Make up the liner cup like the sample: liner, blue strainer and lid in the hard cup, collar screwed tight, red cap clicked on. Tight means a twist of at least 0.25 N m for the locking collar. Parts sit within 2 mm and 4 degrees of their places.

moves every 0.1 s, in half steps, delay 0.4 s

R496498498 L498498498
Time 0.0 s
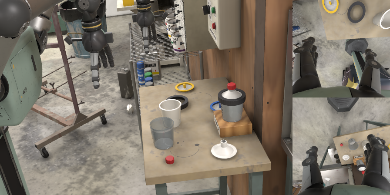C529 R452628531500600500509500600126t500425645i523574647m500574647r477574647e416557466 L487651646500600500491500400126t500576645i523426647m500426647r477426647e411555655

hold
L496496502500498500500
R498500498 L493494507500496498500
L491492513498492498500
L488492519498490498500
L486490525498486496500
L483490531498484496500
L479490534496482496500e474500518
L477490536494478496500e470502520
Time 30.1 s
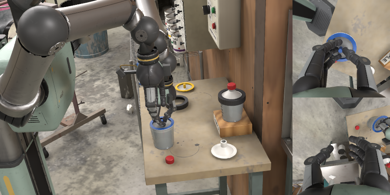C529 R493644494500600500508500600040t500470644i523528646m500528646r477528646e444559439 L495690552486599508590509543008t500511645i523494645m500486646r477495646e486585611

R568556550e557532567 Lt500503500i500496500m500497500r500496500
R568556550502500498500e556538569 L496494500t500507500i500491500m500494500r500491500
R568556548e552544569 L496476500t500510500i500488501m500491500r500486501
R568556548e550548572 L498460504t500512500i500486501m500489500r500485501
R566558548e546552576 L502458522500498498500t500512500i500486501m500488500r500485501
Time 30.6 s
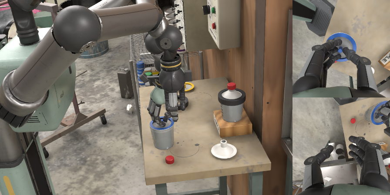C529 R510656505499600499508501600040t500470644i523528646m500528646r477528646e459565453 L495690553486599508590509543011t500513645i523492645m500484646r477494646e486585611

R566560548 L508466547500496498500t500513500i500487500m500488500r500487500
R566564548 L514482575498494498500t500513500i500488500m500488500r500487500e474488564
R564564546 L518496596496492496500t500513500i500488500m500489500r500488500
R557564541e530586575 L519504604497490494500t500512500i500488500m500489500r500488500
R545562534e524594566 L517510606499490494500t500512500i500488500m500488500r500488500
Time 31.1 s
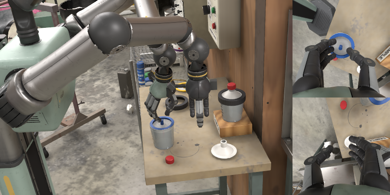C529 R527670517499600500509500600040t500470644i523528646m500528646r477528646e472576472 L495684553487599508590509543032t500523645i523479646m500473647r477479647e484581614

R529556518 L519516604499488494500t500513500i500488500m500488500r500488500
R511542507 L518520600499488494500t500513500i500488500m500488500r500488500
R502522500 L518522600499488492500t500513500i500489500m500489500r500489500
L518524600499488492500t500512500i500489500m500489500r500489500e458524565
L518530598499488494500t500513500i500489500m500489500r500489500e461530559
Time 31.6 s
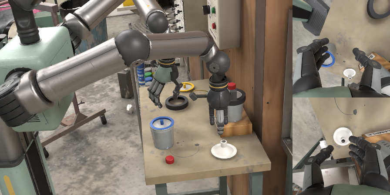C529 R545690529499600500508500600040t500470644i523528646m500528646r477528646e481597492 L501682579491599504586506550070t500542645i523459647m500454647r477458647e475581636

L518534594499488494500t500512500i500489500m500490500r500489500e465552559
L516540590501490494500r500492499
L513544579501492494500t500505499
R496498496 L508544549m500501500e488540523
L502536522i500499500m500502500e501536510
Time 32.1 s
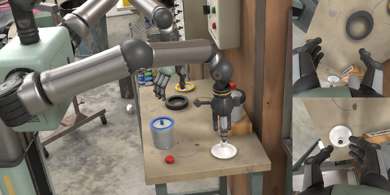C529 R547696530500600500508500600040t500470644i523528646m500528646r477528646e482602495 L507688604496600501581503559102t500558645i523443647m500438647r477443647e464589657

L499520506502498498500t500501500m500503500e506522503
L498506500
hold
hold
L498496498
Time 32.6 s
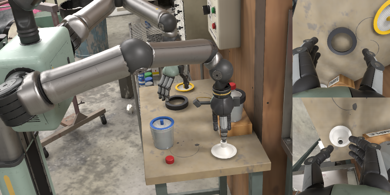C529 R547696530500600500508500600040t500470644i523528646m500528646r477528646e482602495 L511700624499600500577501564119t500568645i523434647m500431647r477433646e458601666

hold
L498496496
R496498496 L499496494
hold
hold
hold
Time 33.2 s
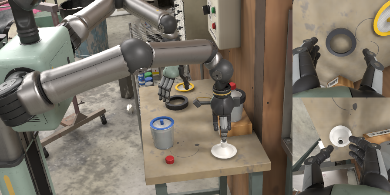C529 R547696530500600500508500600040t500470644i523528646m500528646r477528646e482602495 L511702624500600500576500565118t500569645i523433647m500433647r477433646e458602667

R494516496 L496512498
R494532496 L496528498
R494538496e506540504 L496536498
R496534498e506540504 L498534498e510528499
R496526498 L498526498e506526503
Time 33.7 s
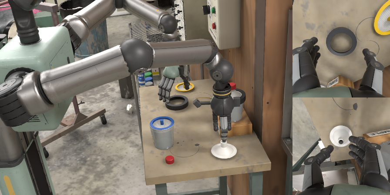C529 R547696530500600500508500600040t500470644i523528646m500528646r477528646e482602495 L512702624500600500576500565118t500569645i523433647m500433647r477433646e458602667

R496514498 L496518498
R494506497 L496510498
L498504498
hold
hold
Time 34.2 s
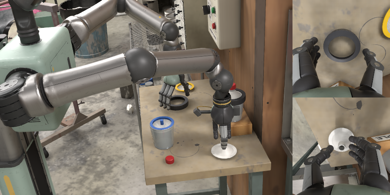C529 R547705529500600500508500600040t500470644i523528646m500528646r477528646e483609494 L511710624500600500576500565118t500569645i523433647m500433647r477433646e460607666

hold
hold
hold
L496498500
hold
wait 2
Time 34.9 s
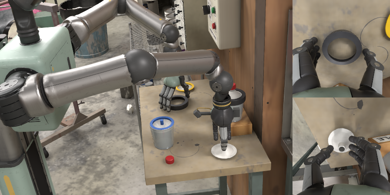C529 R547706529500600500508500600040t500470644i523528646m500528646r477528646e483609494 L511712624500600500576500565118t500569645i523433647m500433647r477433646e460608666

Rt500502500i500497500m500497500r500497500
Rt500506500i500493500m500493500r500493500
Rt500509500i500490500m500490500r500490500
Rt500511500i500490500m500490500r500490500
Rt500501500i500499500m500499500r500499500
Rt500505499i500498499m500498499r500498499
Rt500501500i500498500m500498500r500498500
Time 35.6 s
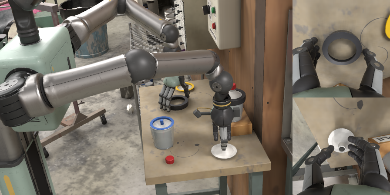C529 R547706529500600500508500600033t500473644i523524646m500524646r477524646e483609494 L511712624500600500576500565118t500569645i523433647m500433647r477433646e460608667

Rt500504500i500496500m500496500r500496500
Rt500503501
Rt500501500i500501500m500500499r500501500
Rt500504498i500500499m500499499r500500499
Rm500498499
R496488498t500505498i500498499m500495499r500498499
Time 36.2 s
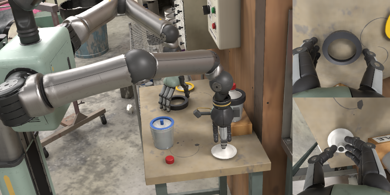C529 R547706529500600500508500600019t500480644i523517646m500517646r477517646e483609494 L511712624500600500576500565118t500569645i523433647m500433647r477433646e460608667

R496470500t500504499i500498500r500498500
R486448503502500500500
R467430509
R444426517502500500500
R423432528504500500500m500494498
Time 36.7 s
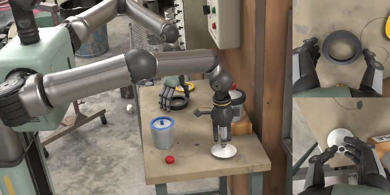C529 R547704529500600500508500600018t500483644i523515645m500518646r477515645e483609494 L511712624500600500576500565118t500569645i523433647m500433647r477433646e460608667

R411440533504500500500e489454459
R407450536504500500500e489460467
R402458540504500500500e490470475
R400464540504500502500e487468485
R400468538504500502500e485464493
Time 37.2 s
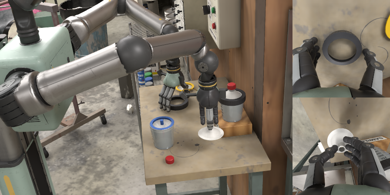C529 R534687535501600502508498600018t500483644i523514645m500518647r477514645e482596485 L511712624500600500576500565118t500569645i523433647m500433647r477433646e460608667

R407474536504500502500e488472499
R421480529
R442488521
R465492513502500500500
R484496505
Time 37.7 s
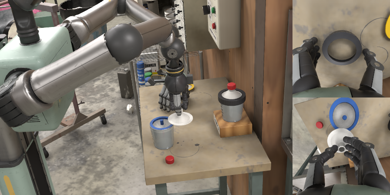C529 R509677547501600506508494599017t500483644i523514645m500518647r477514645e478586478 L511712624500600500576500565118t500569645i523433647m500433647r477433646e460608667

hold
hold
R488504497498500500500
R480512496498500498500
R478518498498500496500
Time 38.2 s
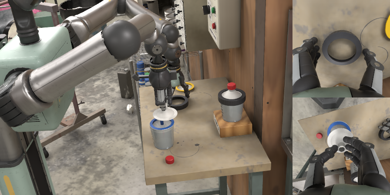C529 R499675551501600507508493599017t500483644i523514645m500518647r477514645e477583478 L511712624500600500576500565118t500569645i523433647m500433647r477433646e460608666

R482520496
R490518497
R496518498
R498516498
R498514498
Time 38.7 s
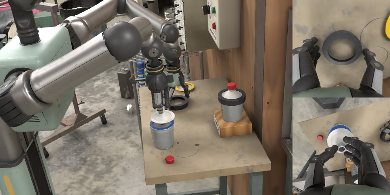C529 R495678551503600506508494599017t500483644i523514645m500518647r477514645e477584478 L511712624500600500576500565118t500569645i523433647m500433647r477433646e460608666

R496510500
R496508500
R496506498
R498504498
hold
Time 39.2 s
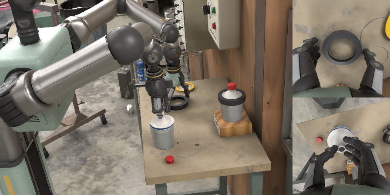C529 R495682551503600505508494599017t500483644i523514645m500518646r477514645e478587478 L511712624500600500576500565118t500569645i523433647m500433647r477433646e460608666

hold
Rt500502500m500495499 Lt500498500i500501500r500502500
R498498498t500501500m500498500 Lt500495500i500505500m500504500r500506500
Rt500499500m500501500 Lt500492500i500508500m500507500r500509500
Ri500501500r500501500 Lt500490500i500510500m500510500r500510500
Rt500499500i500502500m500501500r500502500 Lt500491499i500510499m500510499r500511500
Rt500499500m500501500 Lt500493500i500510500m500510500r500506501
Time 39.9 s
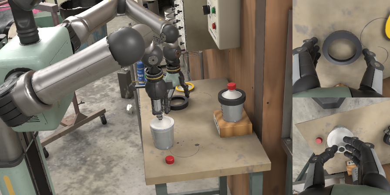C529 R495684551503600506508494599018t500483644i523514645m500518646r477514645e479588478 L511712624500600500576500565116t500568645i523433647m500434647r477434646e460608666

Rt500497500i500504500m500503500r500504500 Lt500502500i500504500m500498500r500506500
R498494498t500493500i500509501m500506500r500509501 Lt500505500m500501500r500501500
R496478498t500489501i500512501m500509500r500512501 Lt500493501i500504500m500506500r500504500
R498462498500502502500t500487501i500513501m500511500r500513501e490476503 L498494498t500481501i500510500m500512500r500510500
R500452496499508512500t500486500i500513500m500512500r500513500e490476503 L496478496500498500500t500470500i500516500m500517501r500516500
